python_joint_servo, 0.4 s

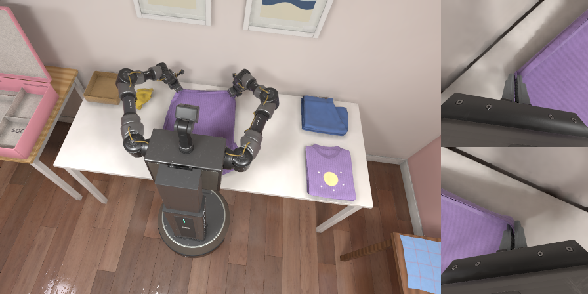R joints 98 22 -108 74 -60 1 -73, 690 -179 858, 31 14 -94, 59 -80 7, 4. L joints 102 26 -119 81 -45 4 -85, 689 189 852, 36 -23 -91, -78 -61 -15, 4. Torso joints 643. Base. Camera -547 -194 2344, 48 3 -88, 13 -99 4
right.servo_j([1.708, 0.383, -1.878, 1.295, -1.049, 0.024, -1.273])
right.gripper.move(0.004)
left.servo_j([1.780, 0.449, -2.082, 1.415, -0.779, 0.068, -1.483])
left.gripper.move(0.004)
torso.move(0.643)
base.move(0.000, 0.000, 0.000)

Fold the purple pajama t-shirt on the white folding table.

right.servo_j([1.686, 0.343, -1.802, 1.277, -1.118, -0.031, -0.948])
right.gripper.move(0.005)
left.servo_j([1.779, 0.379, -2.048, 1.386, -0.886, 0.025, -1.258])
left.gripper.move(0.000)
